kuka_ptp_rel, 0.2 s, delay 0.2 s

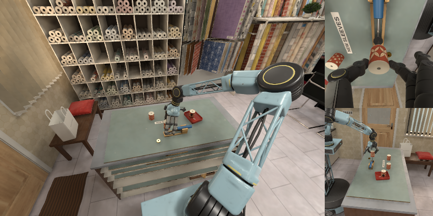R joints 62 50 70 115 -39 51 -148, 634 -29 1003, 0 30 -95, -99 10 3, 45, tips 0 -36 175, 30 99 175, 0 33 178, -30 99 175. Torso joints 531. Base. Camera 22 180 1692, 74 -21 -64, -27 -96 0

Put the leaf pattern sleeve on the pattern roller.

PTP_REL {A1 -0.12, A2 0.07, A3 -0.18, A4 0.08, A5 -0.13, A6 -0.20, A7 0.08}
GRIP(30.8)
